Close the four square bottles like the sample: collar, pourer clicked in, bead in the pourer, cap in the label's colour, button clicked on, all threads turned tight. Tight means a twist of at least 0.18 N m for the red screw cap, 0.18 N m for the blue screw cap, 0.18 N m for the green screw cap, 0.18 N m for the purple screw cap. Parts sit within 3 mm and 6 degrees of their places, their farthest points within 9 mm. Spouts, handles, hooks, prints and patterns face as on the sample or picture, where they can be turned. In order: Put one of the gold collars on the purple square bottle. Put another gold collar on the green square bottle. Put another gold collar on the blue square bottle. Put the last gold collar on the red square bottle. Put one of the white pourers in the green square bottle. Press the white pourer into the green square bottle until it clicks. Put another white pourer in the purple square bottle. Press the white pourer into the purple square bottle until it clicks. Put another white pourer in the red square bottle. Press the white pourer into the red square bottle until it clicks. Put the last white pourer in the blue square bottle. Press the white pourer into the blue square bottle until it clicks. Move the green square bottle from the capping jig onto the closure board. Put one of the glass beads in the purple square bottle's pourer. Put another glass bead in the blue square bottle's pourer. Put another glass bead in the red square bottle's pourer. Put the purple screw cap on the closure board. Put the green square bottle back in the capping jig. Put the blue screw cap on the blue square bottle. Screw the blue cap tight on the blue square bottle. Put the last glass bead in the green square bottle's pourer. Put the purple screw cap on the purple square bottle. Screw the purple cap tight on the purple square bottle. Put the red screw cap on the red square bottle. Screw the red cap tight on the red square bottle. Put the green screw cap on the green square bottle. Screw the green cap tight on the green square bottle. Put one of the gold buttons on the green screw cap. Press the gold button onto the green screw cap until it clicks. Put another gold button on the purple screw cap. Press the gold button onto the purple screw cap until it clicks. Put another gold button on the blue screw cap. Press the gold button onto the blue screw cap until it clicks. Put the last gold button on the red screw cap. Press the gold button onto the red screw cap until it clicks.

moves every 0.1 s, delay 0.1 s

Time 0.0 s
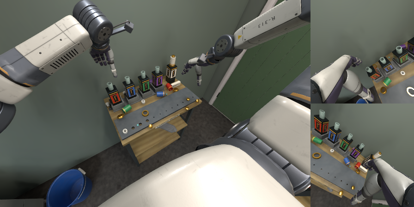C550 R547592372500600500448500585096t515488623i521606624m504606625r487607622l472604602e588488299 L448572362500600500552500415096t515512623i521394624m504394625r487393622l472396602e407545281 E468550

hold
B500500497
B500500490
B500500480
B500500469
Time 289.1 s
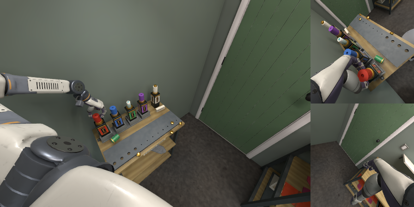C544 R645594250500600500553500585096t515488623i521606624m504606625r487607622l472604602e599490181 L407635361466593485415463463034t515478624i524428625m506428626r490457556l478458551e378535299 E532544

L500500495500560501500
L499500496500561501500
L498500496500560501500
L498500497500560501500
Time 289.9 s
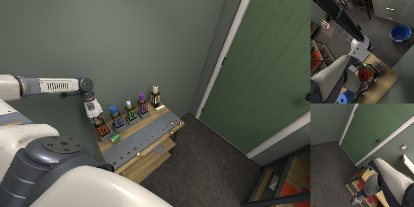C544 R645594250500600500553500585096t515488623i521606624m504606625r487607622l472604602e599490181 L407635360489593535471463588035t515478624i524428625m506428626r490457556l478458551e379542303 E532544

L499500500501524500500
L499500500501521500500
L499500500501520501500
L499500500501520501500
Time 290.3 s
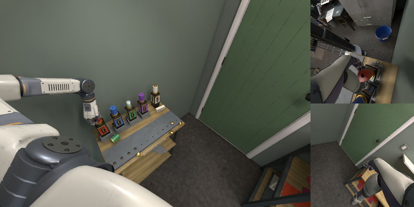C544 R645594250500600500553500585096t515488623i521606624m504606625r487607622l472604602e599490181 L407635360503593537506463593035t515478624i524428625m506428626r490457556l478458551e379542303 E532544

L499500500501517500500
L500500500501510500500
L500500501
hold
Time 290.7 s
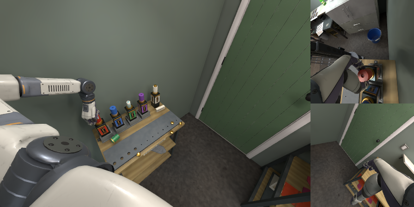C544 R645594250500600500553500585096t515488623i521606624m504606625r487607622l472604602e599490181 L407635360511593536527463589035t515478624i524428625m506428626r490457556l478458551e379541303 E532544

hold
L500500500500499500500t502475493i499514497m500515495
L501500500500498500500t501489498i500506499m500506498
L501500500501494500500t500501500i500499500m500499500
L501500500501489499500t500503500i499497500m500497500
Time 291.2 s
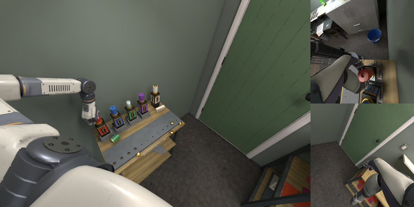C544 R645594250500600500553500585096t515488623i521606624m504606625r487607622l472604602e599490181 L407635360510593535526463589035t515478624i524428625m506428626r490457556l478458551e379542303 E532544

L501500500501479499500t500504500i499495500m500495500
L502500500500470500500t500506500i499494500m500494500r500500503l501501503
L503500501500459500500t500504500i500495500m500496500r500501504l500501503
L504500502500452500500i500499500m500499500r500503504l501502506
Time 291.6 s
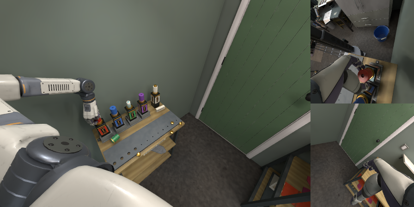C544 R645594250500600500553500585096t515488623i521606624m504606625r487607622l472604602e599490181 L407635360500593537501463593045t515483624i523422625m506423626r490458557l478459551e379542303 E532544

L503500502500448500500i500502500r500501505
L502500502500447500500i500502500l500500503
L501500503500448500500r500500504l500500502
L501500503500449500500t500499500r500500502l500500502
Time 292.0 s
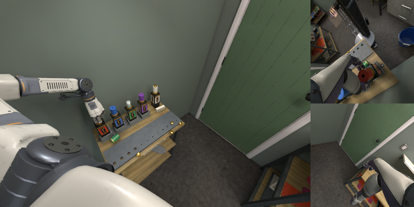C544 R645594250500600500553500585096t515488623i521606624m504606625r487607622l472604602e599490181 L407635360475593528440462570048t515485624i523422625m506422626r490459563l478461557e379541303 E532544

L501500503500455500500r500500502
L501500503500464500500
L501500502500479500500
L500500500500492500500
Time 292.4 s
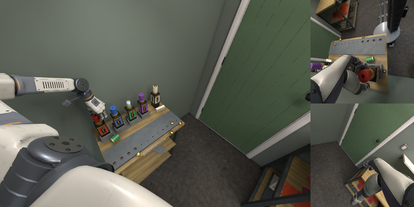C544 R645594250500600500553500585096t515488623i521606624m504606625r487607622l472604602e599490181 L407635361463593508409462520047t515484624i523422625m506422626r490459565l478461559e379539301 E532544

hold
hold
hold
L500500500501501500500t500495500i500505500m500506500
hold
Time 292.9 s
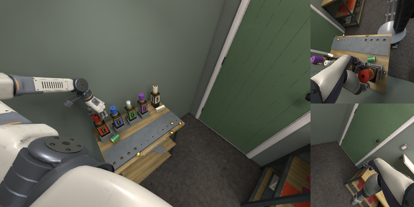C544 R645594250500600500553500585096t515488623i521606624m504606625r487607622l472604602e599490181 L407635361463593505408462513047t515484624i523422625m506422626r490459566l478461559e379539301 E532544

L500500500500502500500t500495500i500505500m500506500
L500500500t500501500i500505500m500506500
L500500500500502500500i500502500m500506500
L500500500500503500500t500494499i500502500m500503499
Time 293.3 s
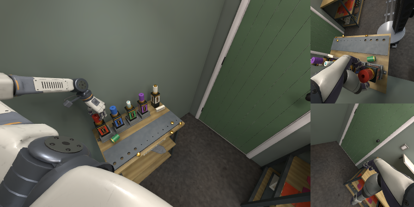C544 R645594250500600500553500585096t515488623i521606624m504606625r487607622l472604602e599490181 L407635361463593506408463515039t515483625i524428626m506430626r490459566l478461559e379539301 E532544

L500500499500511500500t501480496i499506498m500506497r500500498l501500498
L499500498500519500500t502475494i499510498m500509496r500500497
L500500498500523500500m499510496r500500497l501499497
L500500498500523500500i499511498m499513496r500500497
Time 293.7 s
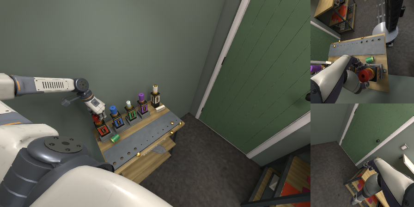C544 R645594250500600500553500585096t515488623i521606624m504606625r487607622l472604602e599490181 L407635361465593513413463532035t515479624i524428625m506429626r490459563l479460557e379539301 E532544

L500500498500523500500t501475494i499513497m500514495r500500497l500500498
L499500499500524501500t501474493m500514495r500500497l500500498
L499500499500524501500r500500497l500500498
L499500499500523501500t501471491i498515496m499516494l500499498
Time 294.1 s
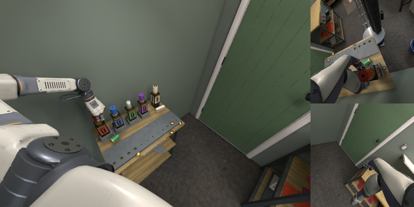C544 R645594250500600500553500585096t515488623i521606624m504606625r487607622l472604602e599490181 L407635360472593524428463559035t516479624i524429625m506430626r490459560l479460554e379541302 E532544

L499500499500523501500t501470491r500499497l500499498
L499500498501522501500m500516494l500499498
L499500499501518501500t499470491l500499498
L500500500500494500500t496470490r500499499
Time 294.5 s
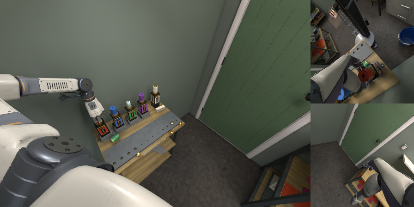C544 R645594250500600500553500585096t515488623i521606624m504606625r487607622l472604602e599490181 L407635360481593532450463578034t520479624i523429625m505431625r490459557l478459552e379541303 E532544

hold
hold
hold
hold
L500499500t498481496i499509498m500509497
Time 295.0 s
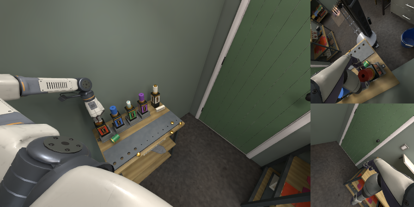C544 R645594250500600500553500585096t515488623i521606624m504606625r487607622l472604602e599490181 L408635360479593529443464574034t517479624i523429625m506430626r490458556l478458551e379541303 E532544

Lt499497500i500502500m500502500
L500498500t500502500i500498500m500498500
L500496500t500503500i500496500m500496500
L500486500t499507500i500493500m500490500r500501502l500501501
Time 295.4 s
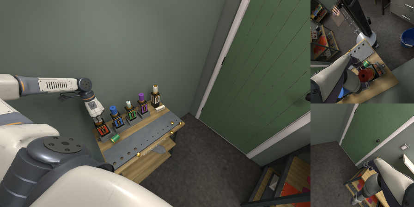C544 R645594250500600500553500585096t515488623i521606624m504606625r487607622l472604602e599490181 L407635360478593529443463574038t517481625i524426625m506429626r490458556l478458551e379541303 E532544

L503477498499502501500t498517499i500483499m500482499r500503503l500500503
L516478487497509504500t498513500i500488500m500486500r500501506l500501504
L530488477494518508500t499507500r500500504l501503504
L536509476491526512500t499500500m501498500r500501503l501502505
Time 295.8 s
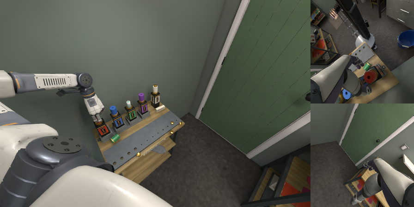C544 R645594250500600500553500585096t515488623i521606624m504606625r487607622l472604602e599490181 L412627357477593529451463579069t515496624i524412625m506412626r490460561l478459554e379539301 E532544

L535529482489531514500t500499500r500500502
L529543490489533515500r500500502
L522547495489533515500r500500502l500500502
L516549496489534515500r500500502
